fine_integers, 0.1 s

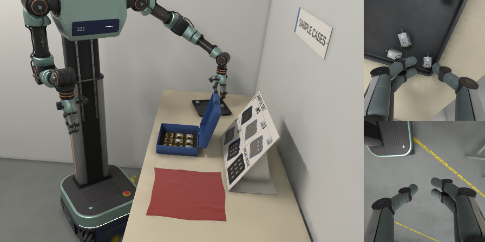R 354 -235 127, 0 0 -100, 100 1 0, 23, tips 0 -21 145, 12 20 147, -12 20 147. L 277 684 48, 0 -1 -100, -99 14 0, 28, tips 0 23 145, 12 -22 146, -12 -22 147. Base. Camera 1599 -595 845, -70 54 -47, 58 81 5
35443,-23535,12709,-22130,-22273,12,2318,0,-2064,14550,1152,1965,14662,-1151,1965,14661,27716,68445,4844,20531,-23720,86,2756,0,2285,14547,1151,-2197,14647,-1152,-2165,14656,0,0,0

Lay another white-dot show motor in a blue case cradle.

35450,-23540,12705,-22131,-22272,-3,2327,0,-2093,14558,1151,1955,14676,-1151,1954,14676,27673,68357,4897,20530,-23719,81,2766,0,2206,14544,1152,-2145,14641,-1152,-2141,14652,10,0,-3
